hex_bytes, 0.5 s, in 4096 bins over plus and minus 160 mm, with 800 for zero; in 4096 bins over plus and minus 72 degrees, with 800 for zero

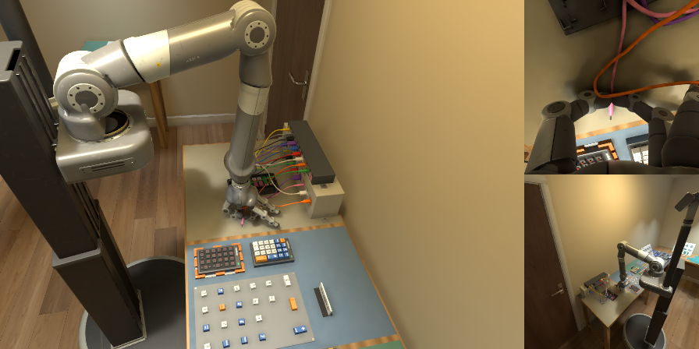R -10 912 740, 7 100 0, 99 -7 -10, 0, tips 0 -12 158, 30 125 157, 0 10 161, -30 125 156. Base. Camera 1716, 4 68 73, 100 -7 0

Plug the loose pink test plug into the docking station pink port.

74A6376DE7837E68C4FF78008127EA8007C28308007A97C78007B783D800800800
